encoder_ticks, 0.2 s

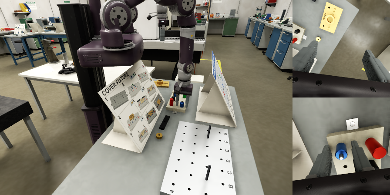R joints -20 53 48 77 -3 2 -47, 360 -78 38, -1 -1 -100, -94 34 1, 42. L joints 33 5 20 129 -1 26 -32, 277 332 334, -1 0 -100, -1 100 0, 94. Torso joints 926. Base. Camera 174 -839 521, -2 87 -49, 100 0 -4
1816,2652,2589,2929,2017,2075,1510,42,2427,2102,2278,3520,2041,2346,1680,94,926,0,0,2048

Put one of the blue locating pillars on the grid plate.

1817,2650,2591,2932,2034,2070,1492,42,2426,2103,2278,3518,2041,2347,1681,94,926,0,0,2048
